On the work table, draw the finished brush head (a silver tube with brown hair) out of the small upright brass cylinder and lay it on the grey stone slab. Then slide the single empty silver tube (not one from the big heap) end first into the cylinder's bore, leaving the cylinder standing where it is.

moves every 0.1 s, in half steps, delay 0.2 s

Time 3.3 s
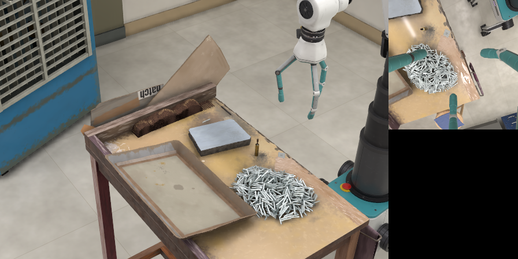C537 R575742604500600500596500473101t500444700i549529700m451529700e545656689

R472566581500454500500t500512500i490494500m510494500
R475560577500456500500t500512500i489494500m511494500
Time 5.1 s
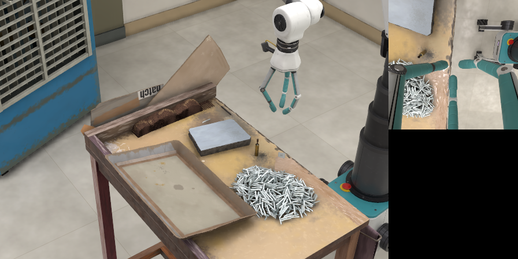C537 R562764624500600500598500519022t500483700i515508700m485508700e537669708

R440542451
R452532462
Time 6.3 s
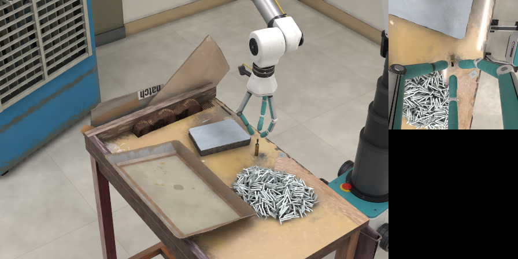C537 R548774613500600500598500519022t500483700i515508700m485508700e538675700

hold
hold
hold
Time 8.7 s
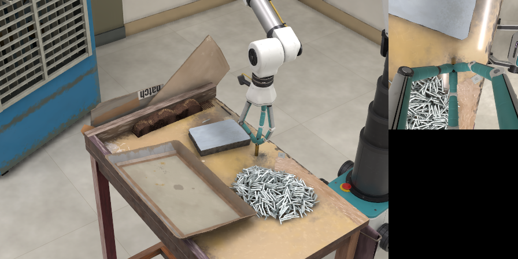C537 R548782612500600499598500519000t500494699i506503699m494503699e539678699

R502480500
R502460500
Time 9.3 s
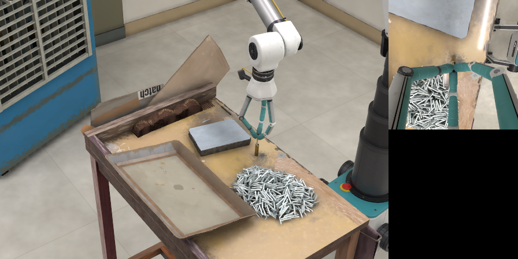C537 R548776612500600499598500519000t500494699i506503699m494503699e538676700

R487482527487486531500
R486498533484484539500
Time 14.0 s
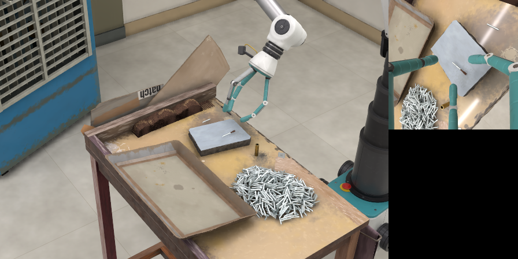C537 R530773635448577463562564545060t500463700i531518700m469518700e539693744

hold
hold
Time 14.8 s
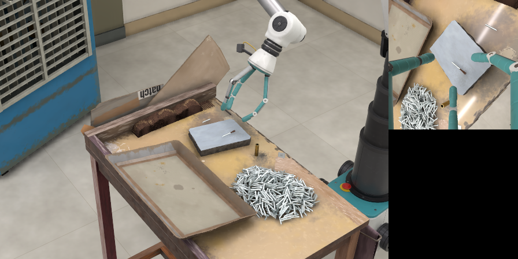C537 R530772636450579464564562547085t500450703i542524703m458524703e538691744

hold
hold
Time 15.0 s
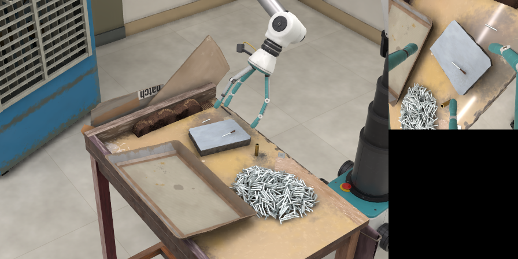C537 R530772636450579464564562546153t500418702i572542703m428542703e538691744

hold
R494500504504498494500t500502500i497498500m503498500
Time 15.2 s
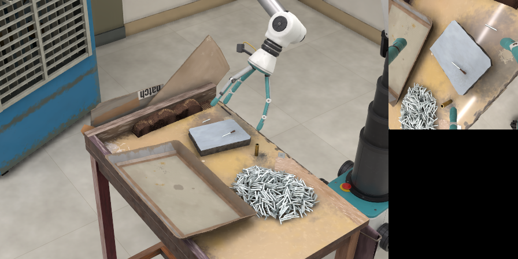C537 R530772636450579464564562546175t500404700i583548699m417548699e538691744

R488504509509494488500t500508500i492496500m508496500
R477504513513492485500t500511500i490494500m511494500
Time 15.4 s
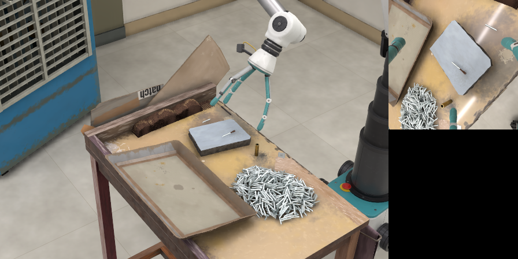C537 R530772636450579464564561547175t500404700i583548699m417548699e538691744

R475506517515490483500t500511500i490494500m510494500
R473506517515490481500t500511500i490494500m510494500e501464516
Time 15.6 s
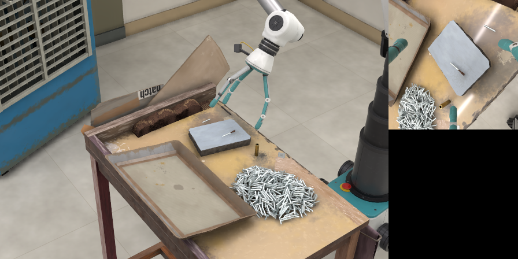C537 R529773637453581465565558549164t500411700i576544700m424544700e538690745

R473508517515490479500t500511500i490494500m510494500e501466512
R471508517515490479500t500510500i490494500m510494500
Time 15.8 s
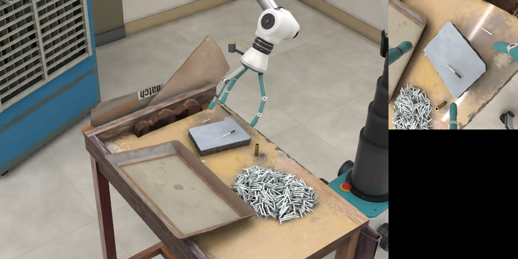C537 R527774638458585468566553553149t500418700i570540700m431540700e538688746

R473508517517490479500t500511500i490494500m510494500
R473508517517488479500t500511500i490494500m510494500
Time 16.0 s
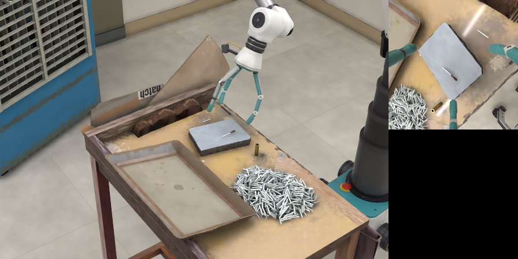C537 R525776640466589471568545558129t500427700i561535700m439535699e539684748

R473508517517488479500t500510500i490494500m510494500
R471508517515490481500t500511500i490494500m511494500
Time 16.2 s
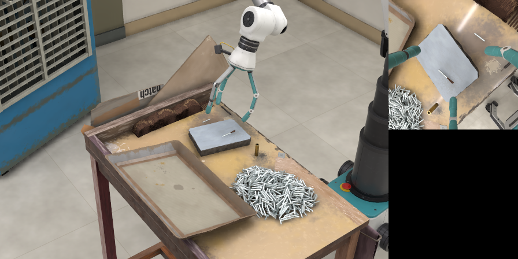C537 R523777641471592473569540561118t500433700i556532700m444532699e538683748

R473510517515490481500t500511500i490494500m511494500
R471508517515490481500t500511500i490494500m510494500
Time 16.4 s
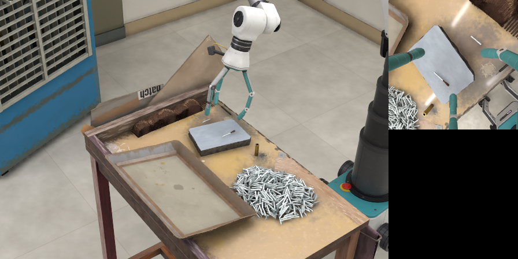C537 R521778643477595477568533565103t500440700i550528700m451528699e538681747

R471508517517490479500t500511500i489494493m510494491
R473510517517490479500t500512490i489494483m510494481
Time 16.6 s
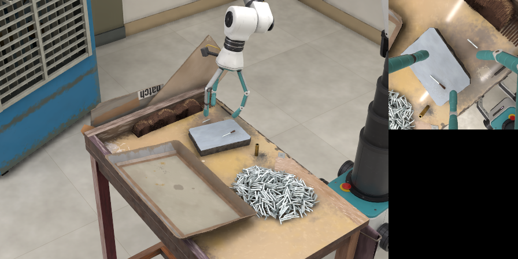C537 R519779645484597481568525569084t500450700i542524700m459524699e538679745

R473510515517490479500t500512479i490494473m510494471
R473510517517488479500t500512470i491495476m509495478
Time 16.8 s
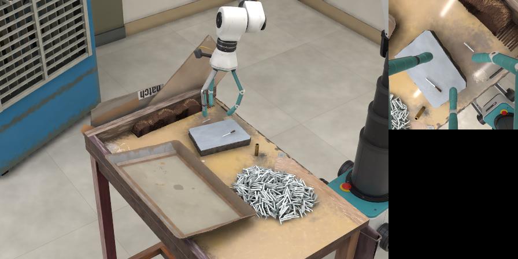C537 R517780646489598484568519571069t500456699i535520695m466520693e538679744

R473510515517488479500t500511480i492496487m509495489
R473514515517490481500t500511491i492496496m508495498
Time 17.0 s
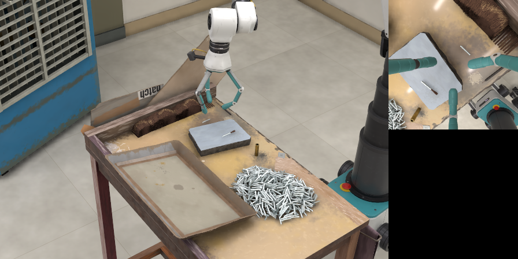C537 R515781648497599489566510574048t500467677i525514672m475514670e537678740

R477520511515490483500t500510498i491495499m510494499
R486534509511494486500t500506499i495497500m505497500e496512460
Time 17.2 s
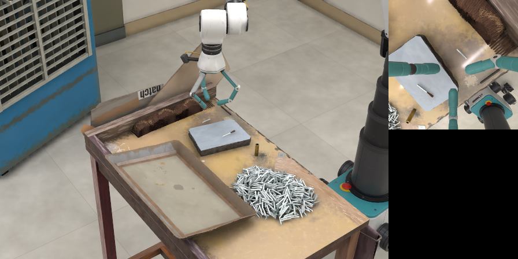C537 R513782649502600493564504576038t500473669i522513668m479512668e537678739

R494548508506496492500t500506500i496497500m504498500
R498558506t500501500i499499500m501500500
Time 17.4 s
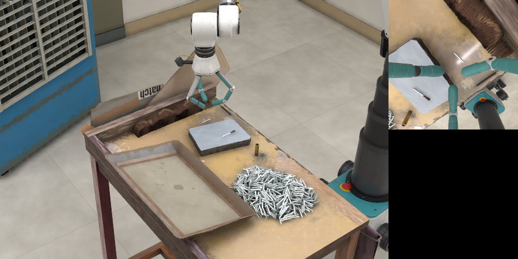C537 R511785651508600498562497578023t500480668i516509667m486508667e536679733

R500562502t500504498i496497498m505498498
R502560500t500501499i499500499m501499499
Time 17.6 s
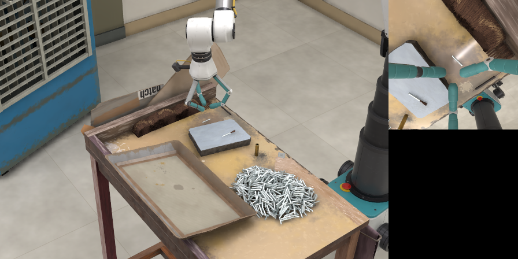C537 R511789651509600499562495579020t500483668i514508668m487508668e536680731

R502552498t500504499i497498499m503498499
R504534500t500501501i500500501m498501501
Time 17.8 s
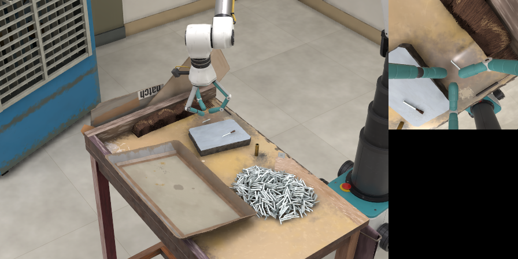C537 R510793652509600499562495579016t500484666i513507667m489507666e536682730

R502516500t500501500i498499500m501499500
Rt500499501i501501501m498501501
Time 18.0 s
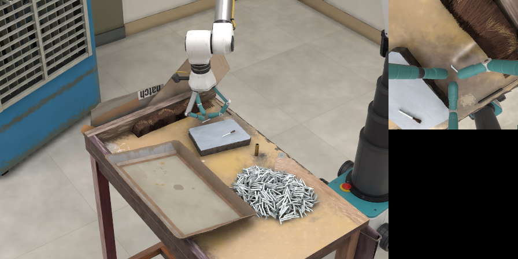C537 R510798651509600499561495579014t500486666i512507666m489506666e536684729

hold
hold
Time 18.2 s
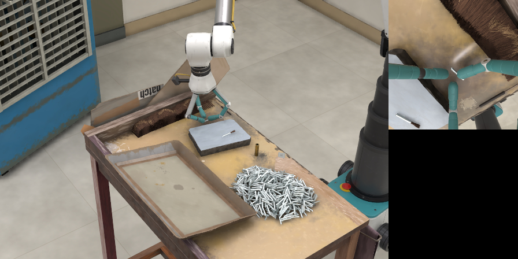C537 R510799651509600499562495579014t500486667i511507667m489506667e536685729

R504498500i499500500m501500500
R504502500t500501500i499500500m501500500
R502508500500500502500
R502510498
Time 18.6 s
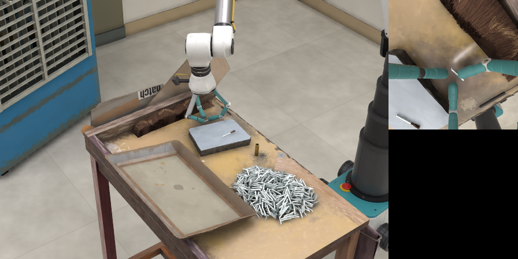C537 R510800651509600499562495579016t500485667i512507667m488507667e536686729

R502512498
R502510498
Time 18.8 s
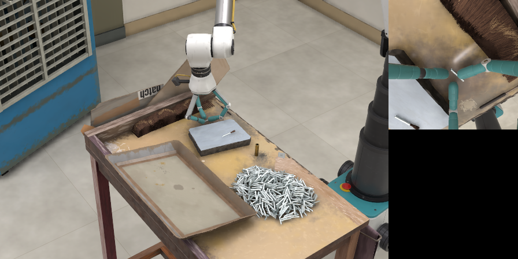C537 R510801651509600499562495579015t500486667i512507667m488507667e536686728

R504510500
R504506500
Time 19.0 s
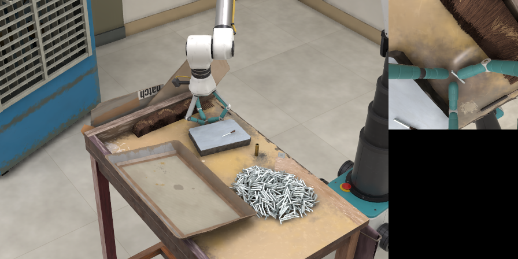C537 R510802651508600499562496579014t500486667i512507667m488507667e536687728

hold
R504502502
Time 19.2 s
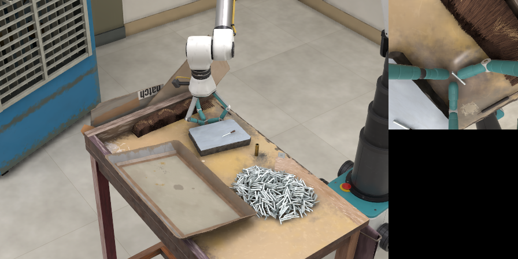C537 R510802651508600499562496579014t500487666i512507667m488507667e536687728

Rt500501501i498498500m502499500
Rt500503501i496497500m504497500
hold
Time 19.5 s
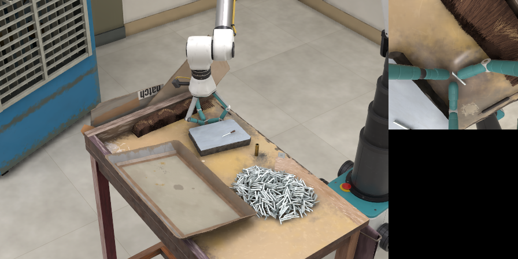C537 R510802651508600499562496579014t500487666i512507667m488507667e536687728

Rt500503501i496498500m504498500
Rt500503501i496498500m504498500
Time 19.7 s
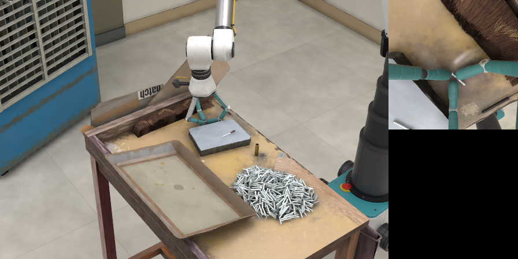C537 R510802651508600499562496579008t500490666i509505667m491505667e536687728

R504500502t500503501i496498500m504498500
Rt500499500i499499499m501500499
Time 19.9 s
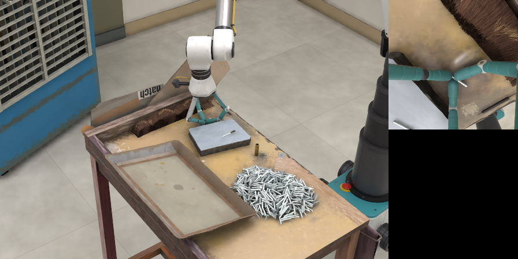C537 R510802651508600499562496579003t500492666i507504667m493504668e536687728

Rt500501499i496498497m504498497
Rt500503498i494497496m506497496
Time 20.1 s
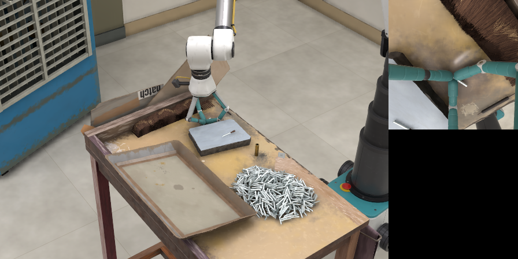C537 R510802651508600499562496579002t500493667i507504668m493503668e536687728

hold
R504500500t500502499m505498497
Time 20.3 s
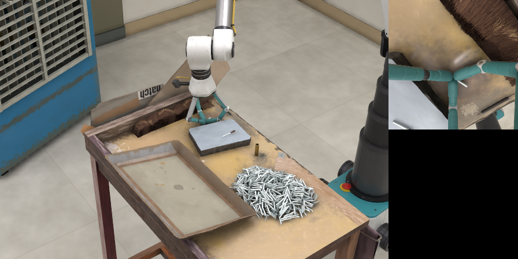C537 R510802651508600499562496579002t500493666i507503667m493503667e536687728

hold
hold
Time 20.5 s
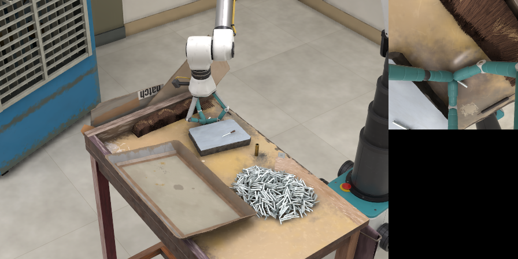C537 R510802651508600499562496579001t500493665i506503667m494503667e536687728

R504496500
R506492502500502500500
R512492509500512500500
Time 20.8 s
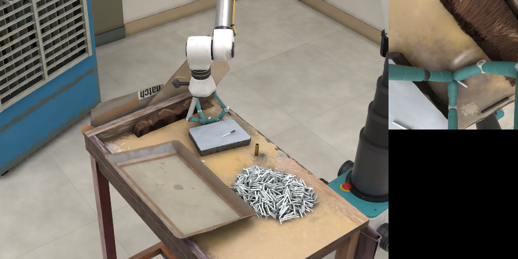C537 R510802651508600499562496579001t500493665i506503667m494503667e536687728

R515492517500522500500
R519494523500532500500
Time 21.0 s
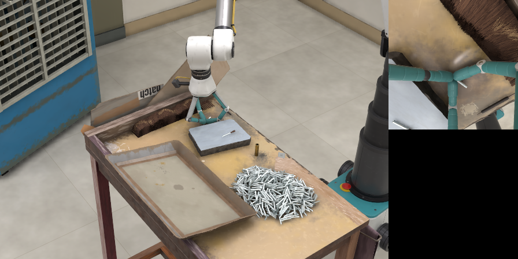C537 R510802651508600499562496579001t500494665i506503667m494503667e536687728

R521496525500534500500
R517500519500526500500
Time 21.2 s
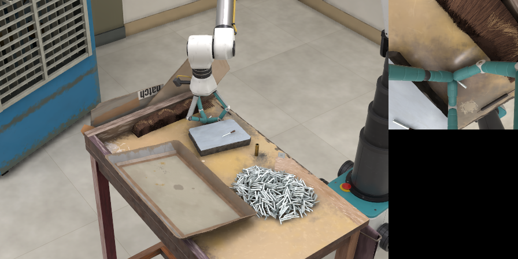C537 R512802653508600498567496574001t500494665i506503667m494502667e536687731

R513504513500516500500i495498497
R508504504500508500500t500499500i498499498m503500498
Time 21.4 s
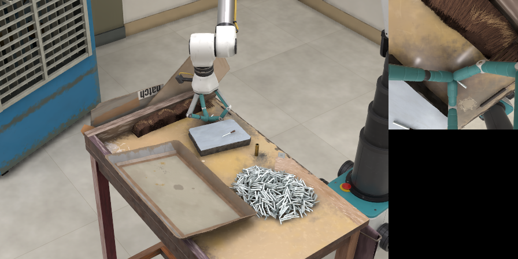C537 R513801654508600498572496569001t500494665i506503667m494502667e536686733

R504502502t500496502i502502500m498502500
Rt500493503i505504501m495504501
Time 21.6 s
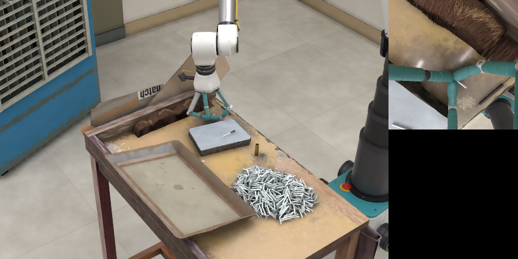C537 R514802655508600497576496565001t500494665i506503667m494502667e536687735

Rt500494502i505504501m495504501
Rt500494502
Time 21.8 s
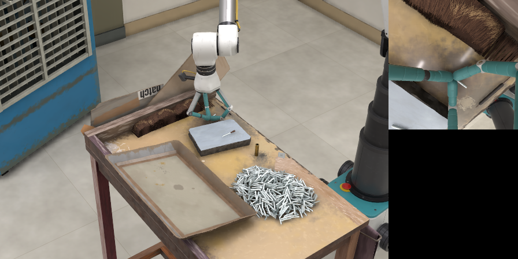C537 R514802656508600497577496563004t500491666i507504666m493504667e536687735

R502498500t500494502i502501500m498501500
R504492500500496500500t500494502
